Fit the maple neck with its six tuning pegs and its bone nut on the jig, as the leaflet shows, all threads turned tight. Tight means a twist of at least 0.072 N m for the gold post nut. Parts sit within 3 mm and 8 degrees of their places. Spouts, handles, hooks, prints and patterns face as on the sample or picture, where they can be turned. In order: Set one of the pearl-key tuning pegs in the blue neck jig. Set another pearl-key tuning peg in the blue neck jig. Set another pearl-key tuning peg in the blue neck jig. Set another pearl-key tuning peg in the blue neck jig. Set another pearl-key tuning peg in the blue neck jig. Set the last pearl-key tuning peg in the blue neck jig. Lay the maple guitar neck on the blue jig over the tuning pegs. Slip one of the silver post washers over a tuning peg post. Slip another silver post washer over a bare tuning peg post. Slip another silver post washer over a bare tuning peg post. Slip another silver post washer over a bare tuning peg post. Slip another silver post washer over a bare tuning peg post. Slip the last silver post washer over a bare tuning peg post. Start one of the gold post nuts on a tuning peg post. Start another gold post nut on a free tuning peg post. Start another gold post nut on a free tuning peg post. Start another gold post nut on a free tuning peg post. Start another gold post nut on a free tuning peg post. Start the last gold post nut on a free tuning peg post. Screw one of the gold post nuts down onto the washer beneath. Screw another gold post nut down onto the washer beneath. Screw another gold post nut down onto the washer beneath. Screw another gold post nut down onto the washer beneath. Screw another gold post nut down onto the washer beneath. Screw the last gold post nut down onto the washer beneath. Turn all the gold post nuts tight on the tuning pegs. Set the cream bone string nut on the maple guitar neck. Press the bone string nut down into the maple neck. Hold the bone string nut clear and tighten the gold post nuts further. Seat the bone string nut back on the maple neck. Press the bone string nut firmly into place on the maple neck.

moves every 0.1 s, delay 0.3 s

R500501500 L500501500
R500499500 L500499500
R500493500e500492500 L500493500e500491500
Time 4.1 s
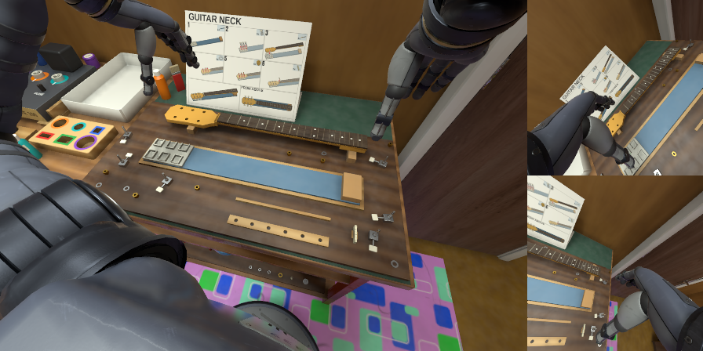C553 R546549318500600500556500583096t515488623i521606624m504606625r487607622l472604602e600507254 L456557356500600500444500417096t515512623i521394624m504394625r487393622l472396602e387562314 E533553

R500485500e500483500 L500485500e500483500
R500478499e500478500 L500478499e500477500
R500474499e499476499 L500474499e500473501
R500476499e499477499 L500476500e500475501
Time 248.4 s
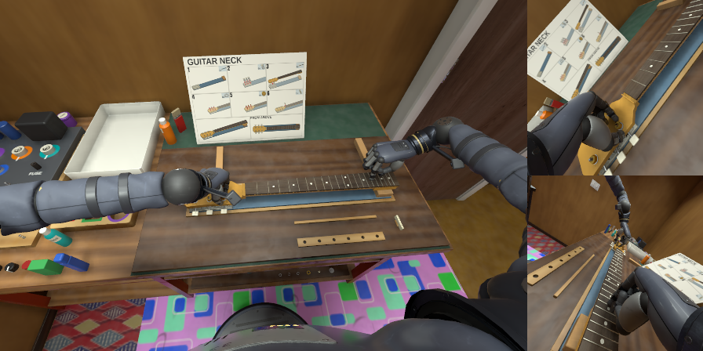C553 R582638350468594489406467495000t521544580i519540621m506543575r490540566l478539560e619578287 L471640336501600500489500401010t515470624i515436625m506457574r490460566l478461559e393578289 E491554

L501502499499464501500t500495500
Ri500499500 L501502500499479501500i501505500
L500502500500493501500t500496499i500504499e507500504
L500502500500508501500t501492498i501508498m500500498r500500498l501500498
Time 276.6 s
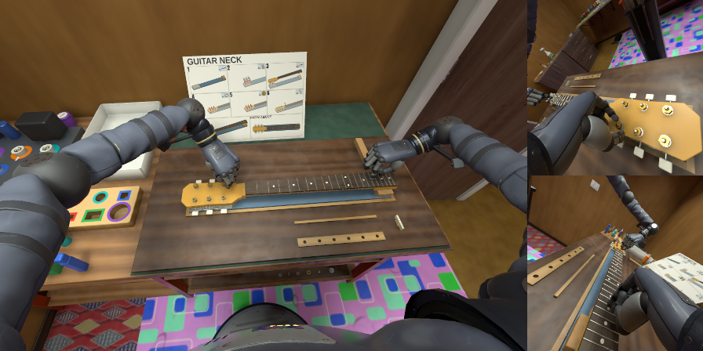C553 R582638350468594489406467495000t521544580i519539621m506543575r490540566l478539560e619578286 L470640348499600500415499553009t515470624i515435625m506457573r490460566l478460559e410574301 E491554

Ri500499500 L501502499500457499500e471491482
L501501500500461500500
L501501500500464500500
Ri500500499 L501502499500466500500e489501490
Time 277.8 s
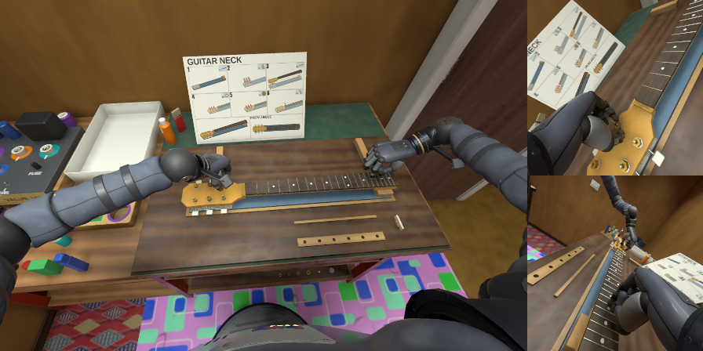C553 R582638350468594489406467495000t521544580i519540621m506543575r490540566l478539560e619578287 L470640348500600499477500403009t515470624i515436625m506457574r490460566l479461559e394589283 E491554

L501502500500457501500
L500502501500471501500i500504500
L500503500499487501500t500501500i500501500
L500502500499502501500t500496499i500504499m500499499r500500499l500500499
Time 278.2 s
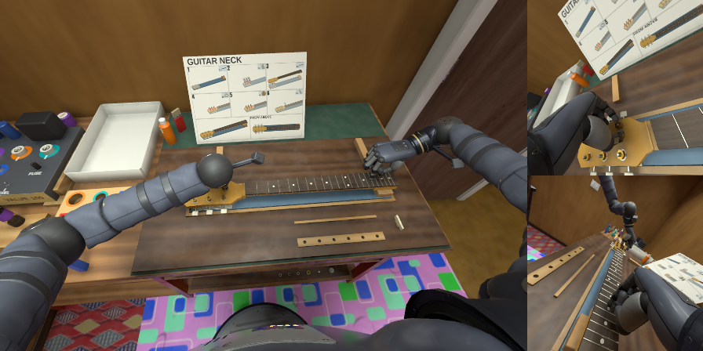C553 R582638350468594489406467495000t521544580i519540621m506543575r490540566l478539560e619578287 L470640348501600501549500413005t515468624i516438625m506457574r490460566l479461559e410597288 E491554

L500502501499516501500t501491497i502509497m500500497r500500497l500500497
L500502501500529501500t501488496i502511496m500500497l501500497e473487495
L500501501500543500500t501489497m500500497r500500497
L501501501499553500500m500500497r500500497l501499498
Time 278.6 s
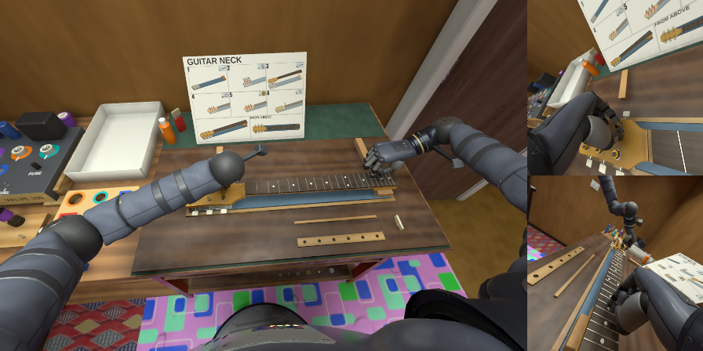C553 R582638350468594489406467495000t521544580i519540621m506543575r490540566l478539560e619578287 L470640348500600500550500414002t515465624i516441625m506456573r490460565l479461558e411598288 E491554

L501502500499556500500m500500497l501499498e461473489
L501502500500554499500m500500497r500500497l500500498
L501502500500548499500m500500497r500500497l500500498
L501502500499543499500e486470505
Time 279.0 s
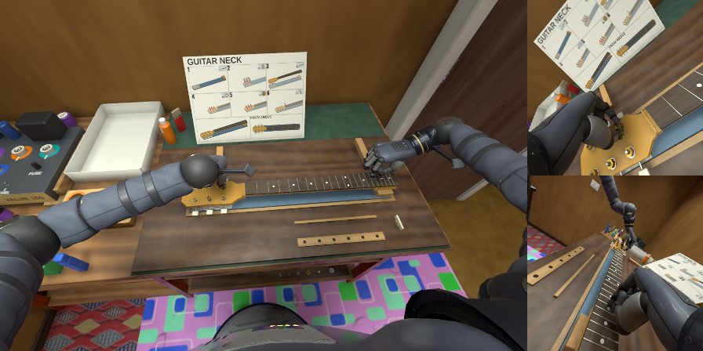C553 R582638350468594489406467495000t521544580i519540621m506543575r490540566l478539560e619578287 L470640348499600500472499404000t516464624i516442624m506456568r490460561l479460555e395589284 E491554

L501502500499540499500m500500497r500499497l500499498
L501502501500538499500
L501502501500537499500
L501501500500538500500m500499498r500499499l500499499
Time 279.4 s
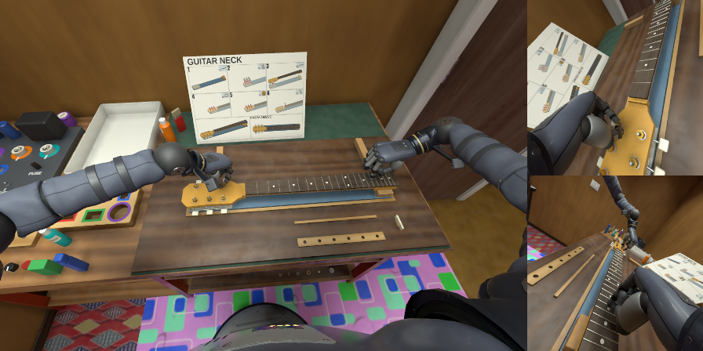C553 R582638350468594489406467495000t521544580i519540621m506543575r490540566l478539560e619578286 L470640348499600500421499439000t516464624i516441624m506456565r490460558l479460552e389577286 E491554

L501501500500539500500
L502502500499542500500
L502502500499545500500t500491497r500498499
L501502500500548500500
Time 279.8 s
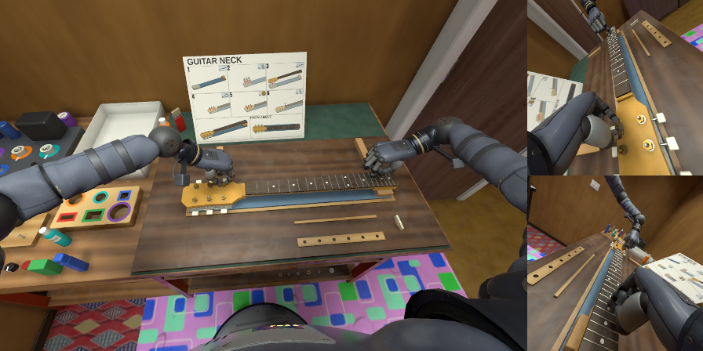C553 R582638350468594489406467495000t521544580i519540621m506543575r490540566l478539560e619578286 L470640348499600500401499483001t516464624i516441624m506455563r490459557l478459551e394576290 E491554

L501502500500551500500e544495527
L501502500500554500500
L501502500500556500500e555487525
L501502500500557501500
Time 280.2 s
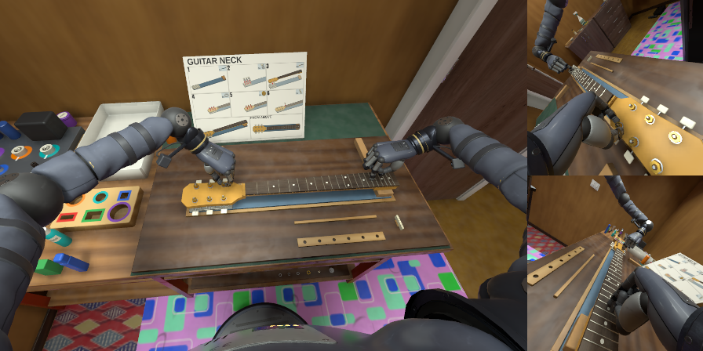C553 R582638350468594489406467495000t521544580i519540621m506543575r490540566l478539560e619578287 L470640348500600500414500550001t516464624i516442624m506455563r490457556l478458551e409577300 E491554

L501502500500558501500
L500502499500558501500
Ri500498499 L500502500500554501500
L500502500500543501500
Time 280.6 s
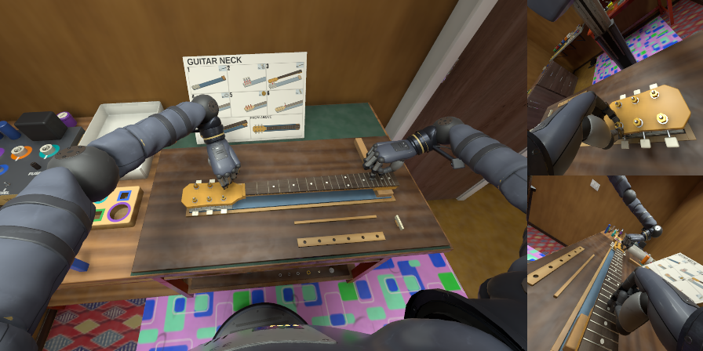C553 R582638350468594489406467495000t521544580i519540621m506543575r490540566l478539560e619578286 L470640348501600500489500599001t516465624i516442624m506455563r490457556l478458551e432573308 E491554

L500501500500529501500t500494498i501505498
L500501501501514501500t500499500i500501500
Lt500501500i500499500
Lt500502500i500498500
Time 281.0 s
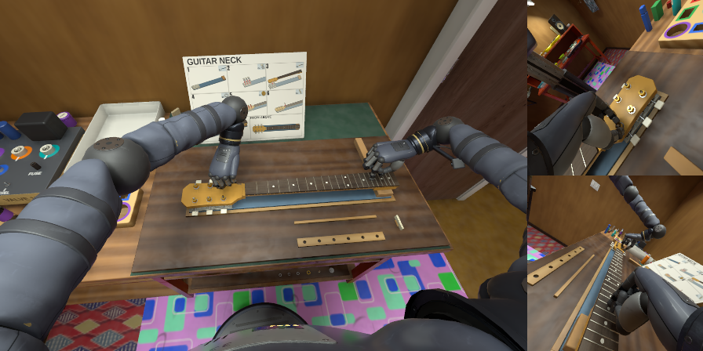C553 R582638350468594489406467495000t521544580i519540621m506543575r490540566l478539560e619578286 L470640347501600499540500591002t516465624i516442624m506455563r490457556l478458551e441571309 E491554

hold
hold
Lt500502500m500500501r500500501l500500501
L500501500500495500500t499502500i499498500m500501505r500502504
L500501500500484500500i499497501m500501504r500501503l501502505
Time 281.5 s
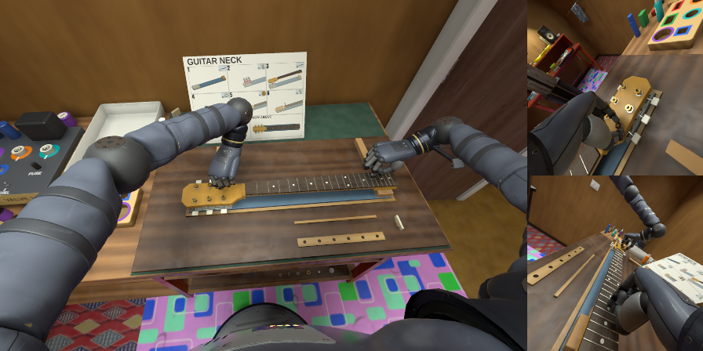C553 R582638350468594489406467495000t521544580i519540621m506543575r490540566l478539560e619578287 L470640348500600500544500590005t516467624i516440624m506455563r490457556l478458551e441570309 E491554

L500502501500471500500t499502501i499497501m500501507r500502506l500501503e494501500
L500502501500456500500m500500505l501503504
L500502501500446500500t500501500r499500504l501502503
L500502501500442500500m500500502r500500502
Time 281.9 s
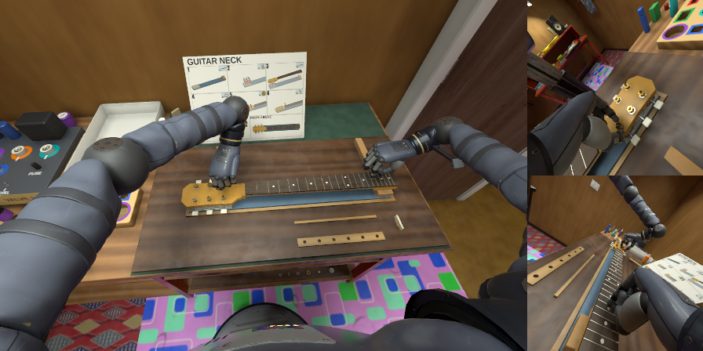C553 R582638350468594489406467495000t521544580i519540621m506543575r490540566l478539560e619578287 L470640348500600500522500598008t515470624i515437625m507457568r490459560l478460555e440571309 E491554

L500502501500442500500m500500502r500500502e446510485
L500502501500443499500m500500502l500499501
L501502500500445499500i500499500m500500502
L501502500501447499500l500499501e448506472
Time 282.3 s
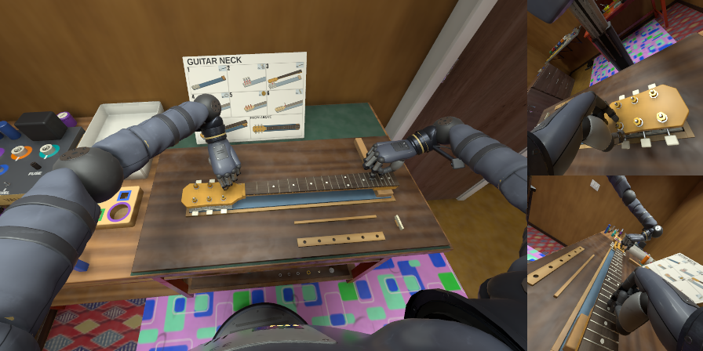C553 R582638350468594489406467495000t521544580i519540621m506543575r490540566l478539560e619578287 L470640348499600500443499582009t515471624i515437625m507457572r490460564l479462558e422575305 E491554

L501502500501450500500
L500502500501453500500
L500502500501456499500i499499500e469495479
L500502500500458499500
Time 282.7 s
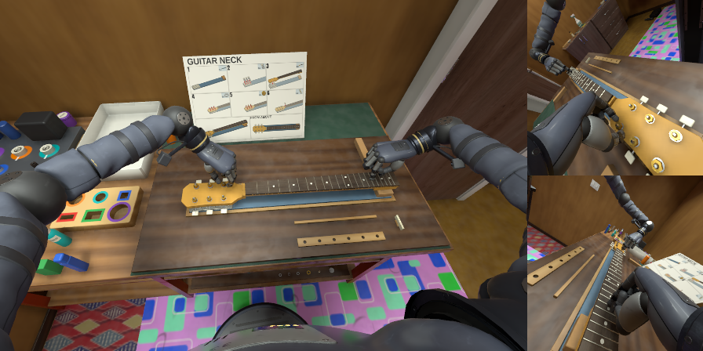C553 R582638350468594489406467495000t521544580i519540621m506543575r490540566l478539560e619578287 L470640348499600500402499518009t515471624i516436625m507457574r490460565l479461559e401577295 E491554

L501502500500461500500e484500486
L501502500500462500500e491515484
L501502500500462500500e498530481
L501502501500458500500e507542479
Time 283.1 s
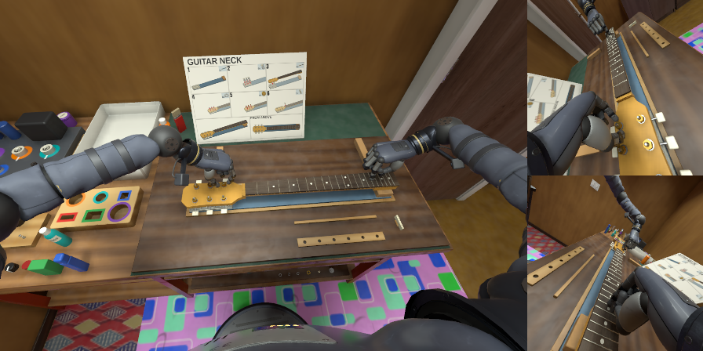C553 R582638350468594489406467495000t521544580i519540621m506543575r490540566l478539560e619578287 L470640348499600500412499452009t515471624i515436625m507457574r490460565l479461559e391576288 E491554

L500502502500453500500i500499501
L499502502500448501500
L500502502500445501500r500500501l500500501
L501502501500443501500
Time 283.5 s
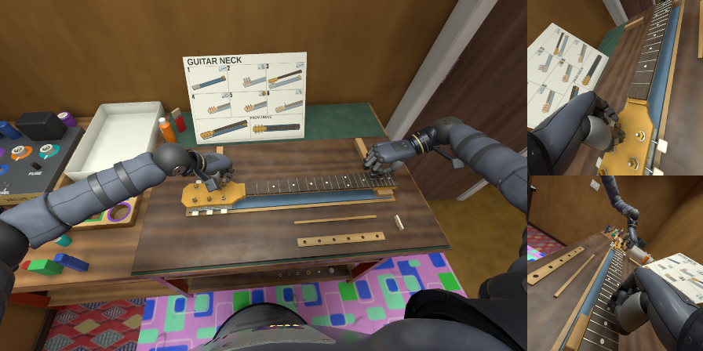C553 R582638350468594489406467495000t521544580i519540621m506543575r490540566l478539560e619578287 L470640348501600499450500413010t515471624i515436625m507457574r490460565l479461559e392591280 E491554

L501502500500442501500t500499500i500504499e547523514
L500502500500449501500t500496500i501507499
L501502500500461502500e536508513
L501502500499478502500t500496500i500503500
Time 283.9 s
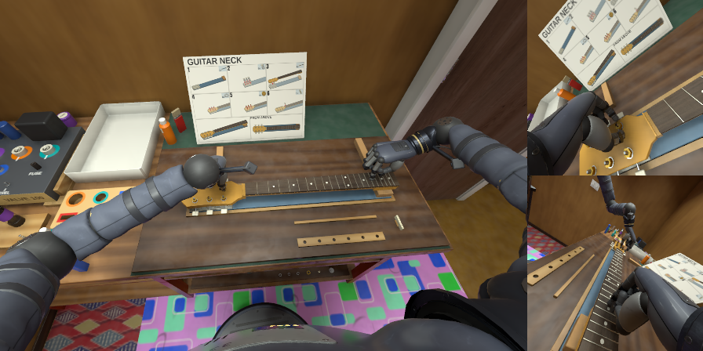C553 R582638350468594489406467495000t521544580i519540621m506543575r490540566l478539560e619578287 L470640348502600500539500408009t515470624i515437625m507457574r490460566l479461560e408602282 E491554

Lt500499500i500501500
L500502500499508501500t500496498i500505498m500500499r500500499l500500499
L500502500499521500500t501491497i502510497m500500497r500500497l501500497
L500503501500536500500t501490497i502511496
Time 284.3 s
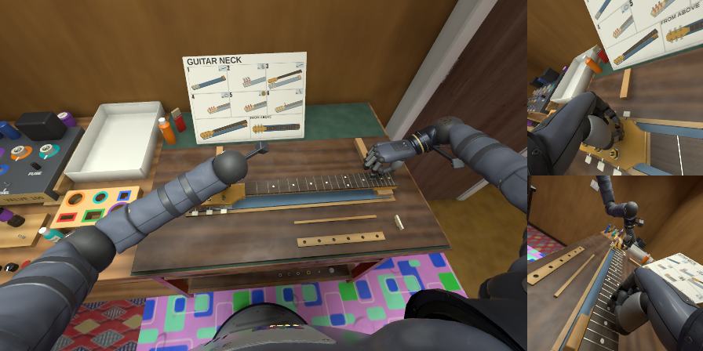C553 R582638350468594489406467495000t521544580i519540621m506543575r490540566l478539560e619578287 L470640348500600500563500422003t515467624i516441625m507457574r490460566l479461560e417604286 E491554

L501502501500549500500i502511496m500500497r500500497l501500497
L501502500499555500500t500489497m500500497r500500497l501500497e454476489
L501503500499557499500m500500497r500500497
L501503500499554499500m500500497r500500497l500500498
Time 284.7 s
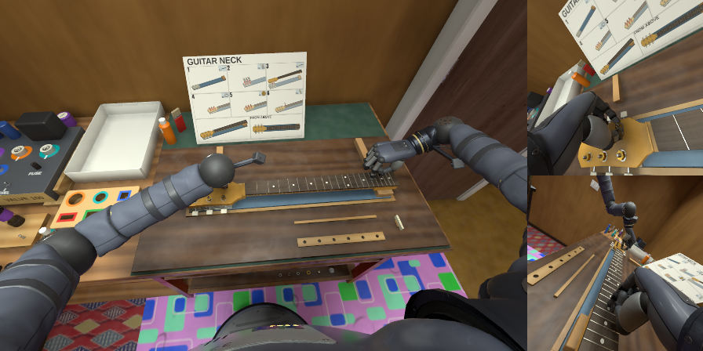C553 R582638350468594489406467495000t521544580i519540621m506543575r490540566l478539560e619578287 L470640348499600500518500402001t516465623i516443625m507457571r490460563l479461557e405600282 E491554

L501503500500551499500m500500497r500500497l500500498e477470502
L501503500500547499500
L500503500499543499500t501490497m500500497r500499498l500499498
L500503500499541499500
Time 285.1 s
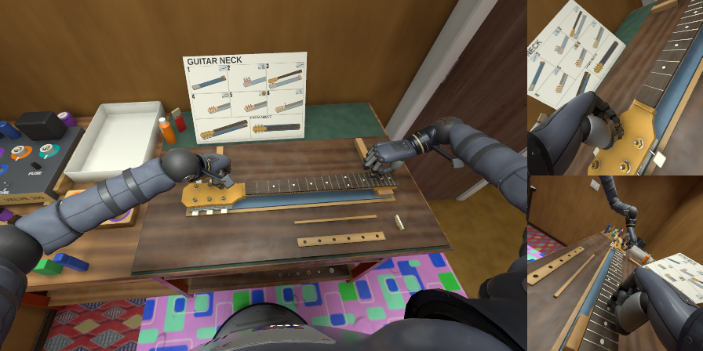C553 R582638350468594489406467495000t521544580i519540621m506543575r490540566l478539560e619578287 L470640348499600500436500423001t515465624i516442625m507456566r491460559l479461553e392588281 E491554

L501503500499541499500
L501503500500542500500m500499498r499499499l500499499
L501503500500543500500
L501503500499546500500
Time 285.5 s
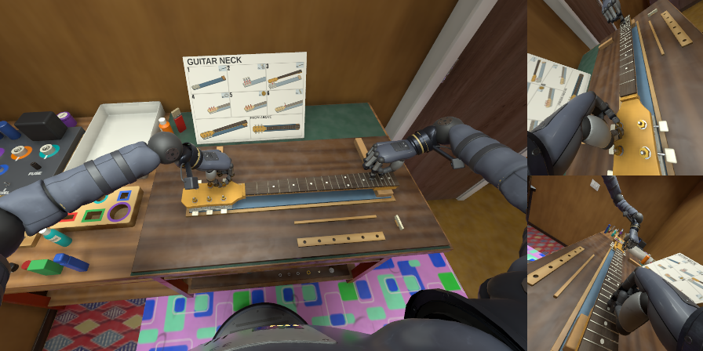C553 R582638350468594489406467495000t521544580i519540621m506543575r490540566l478539560e619578287 L470640348500600500406500466000t516465624i516442625m507456564r491459558l479460552e392582286 E491554

L501503500499549500500r500499499l500499499
L501502500499551501500e544490530
L501503500499554501500
L501503500499556501500e555483527
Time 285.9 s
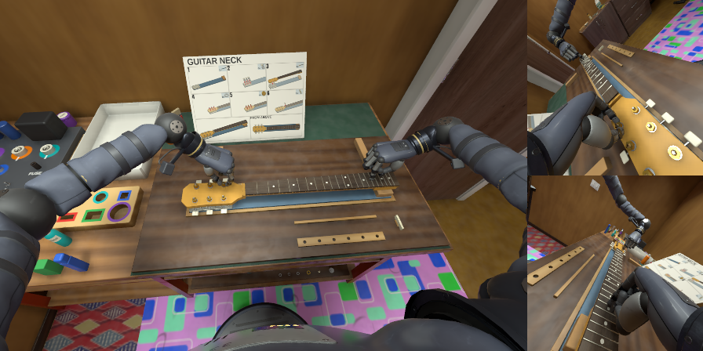C553 R582638350468594489406467495000t521544580i519540621m506543575r490540566l478539560e619578287 L470640348501600501409500540001t516465624i516442625m507455563r490458556l478458551e405582295 E491554

L500502499499558501500
L500502500500559501500
L500502500500559501500
L500502500500554501500e532489507
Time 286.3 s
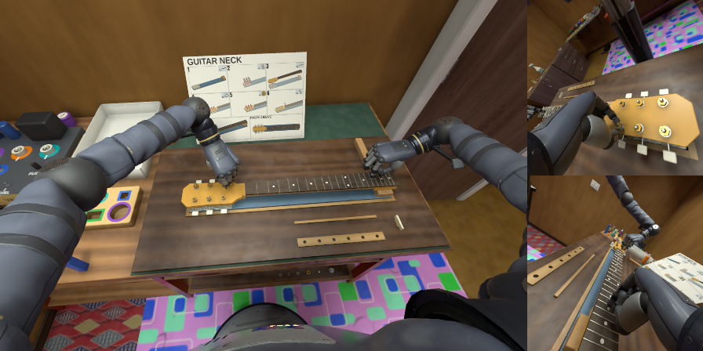C553 R582638350468594489406467495000t521544580i519540621m506543575r490540566l478539560e619578287 L470640348501600501458500591001t517465624i516442624m507455563r490458556l478458550e426575306 E491554

L500502500499543501500
L500502500499529501500t499494498i501506498
L500502500500514501500t500499500i500501500
Lt500501500i500499500
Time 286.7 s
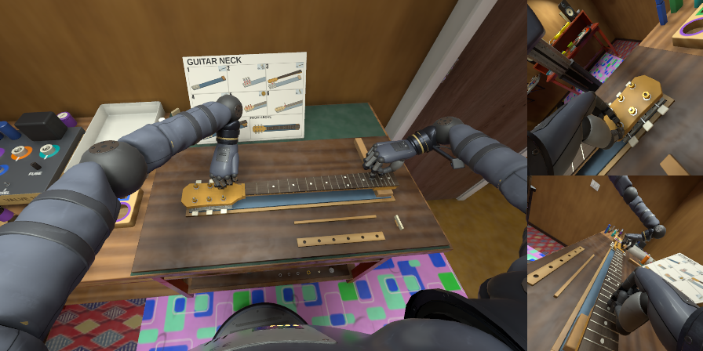C553 R582638350468594489406467495000t521544580i519540621m506543575r490540566l478539560e619578287 L470640348501600500533500594001t516465624i516442624m507455563r490458556l478458550e440572309 E491554

Lt500502500i500497500
L500502501500499500500t500502500
hold
hold
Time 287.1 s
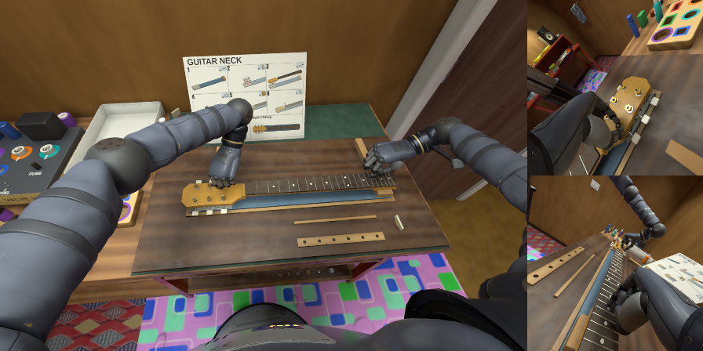C553 R582638350468594489406467495000t521544580i519540621m506543575r490540566l478539560e619578287 L470640348500600500544500590005t516467624i516440624m507455563r490458556l478458550e441571309 E491554

L501501500500488500500t500501500i499499500
L501501500500475500500t500502500i499498500
L500501501500462500500m500500502r500501502l500501501
L500502502500452500500m500501505r500501504l500501503e476506495
L500502501500447500500t499501501i500498501m499501508l501502506
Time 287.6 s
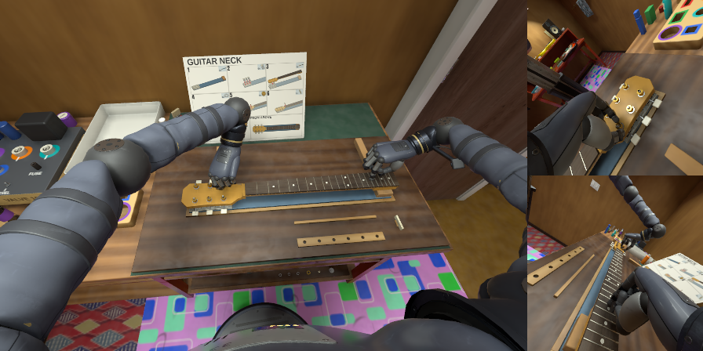C553 R582638350468594489406467495000t521544580i519540621m506543575r490540566l478539560e619578287 L470640348500600500527500596007t516468624i516439624m507455563r490458556l478458550e440572309 E491554

L501502501500446499500t499501500r500501506e453509488
L501502501500446499500m500500505r500501505l500500503
L501502501500447499500i499498501m500500502r500501503l500500502
L500502501500449500500r500500501e449510475
